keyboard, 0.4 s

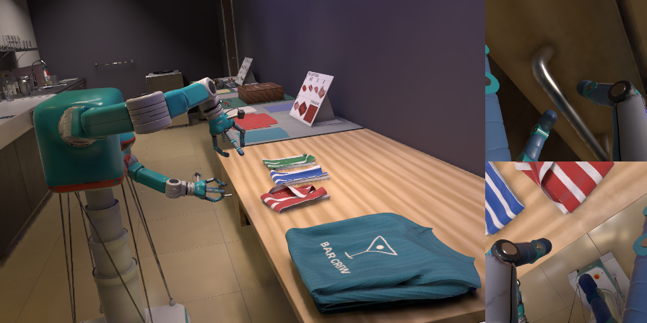R -66 362 1363, 35 93 12, -88 37 -28, 43, tips 0 -28 123, 93 0 111, 0 28 123, -95 0 110. L -160 661 1802, 96 21 17, 15 -94 30, 33, tips 0 23 123, 93 0 111, 0 -23 123, -96 0 109. Base. Camera 1357, -3 29 96, 99 11 0

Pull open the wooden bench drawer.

L> d5 f1 w1 x1 index 1 0 -1
